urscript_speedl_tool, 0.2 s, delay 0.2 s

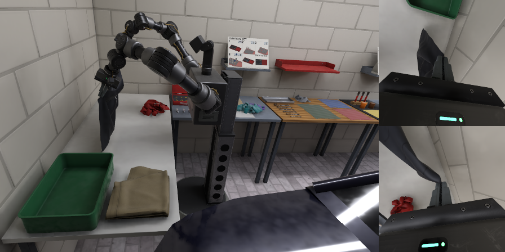R -479 306 1579, -52 84 -12, -85 -52 5, 3. L -420 414 1078, -45 89 5, -89 -45 -12, 2. Base. Camera 1626, 3 46 89, 100 -7 0

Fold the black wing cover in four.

speedl(in_tool([-0.009, -0.046, 0.089, 0.06, -0.09, -0.19]), a=5) # right
rq_move(247) # right
speedl(in_tool([0.018, 0.031, -0.047, -0.07, 0.12, 0.01]), a=5) # left
rq_move(248) # left
set_base([0.000, 0.000, 0.00])
